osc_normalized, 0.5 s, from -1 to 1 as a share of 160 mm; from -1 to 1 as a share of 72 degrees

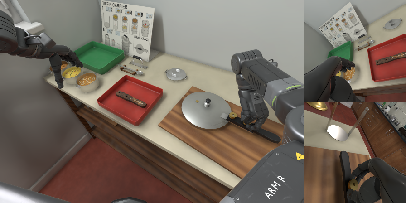R 507 -450 872, 0 0 -100, -88 -47 0, 21, tips 15 28 124, 24 64 126, 6 64 125, -10 43 56, -22 42 51. L 466 193 1051, 0 0 -100, -100 0 0, 96, tips 15 12 123, 21 -106 124, 4 -106 125, -13 -107 122, -28 -104 102. Base. Camera 118 -206 1368, 64 20 -75, 23 -97 -7

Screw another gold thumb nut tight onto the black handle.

[0.000, 0.000, 0.045, 0.002, 0.000, 0.685, 0.25, 0.001, -0.039, 0.000, -0.002, 0.059, 0.001, 0.000, 0.059, -0.001, 0.002, -0.003, 0.022, -0.005, -0.006, 0.015, -0.002, 0.002, 0.000, 0.000, 0.000, 0.000, -1.00, 0.000, 0.000, 0.000, 0.000, 0.000, 0.000, 0.000, 0.000, 0.000, 0.000, 0.000, 0.000, 0.000, 0.000, 0.000, 0.000, 0.000, 0.000]
